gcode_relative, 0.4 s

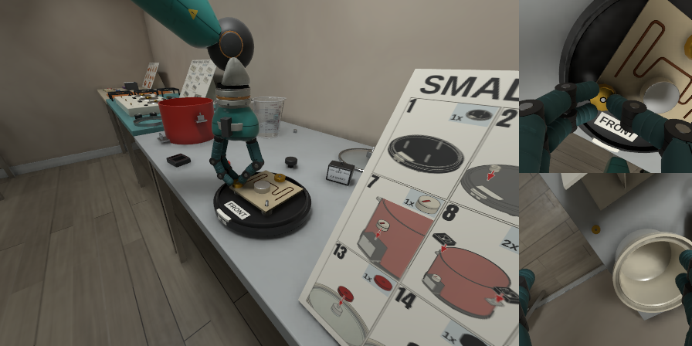R 440 -375 299, 0 0 -100, 71 71 0, 126, tips 0 -75 146, 12 74 147, -12 74 147. L 452 304 58, -1 0 -100, 29 -96 0, 6, tips 0 9 142, 12 -14 145, -12 -15 146. Base. Head 36 29. Camera 181 53 271, 71 51 -48, 59 -81 0

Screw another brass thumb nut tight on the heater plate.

T2 G91 G1 X-2.7 Y-1.3 Z-2.3 A-0.3 B0.0 C-49.6 S0.0
T2 M100 (thumb) 0.0 4.1 1.1
T2 M100 (index) 0.0 -3.0 1.0
T2 M100 (middle) 0.0 -3.0 1.0
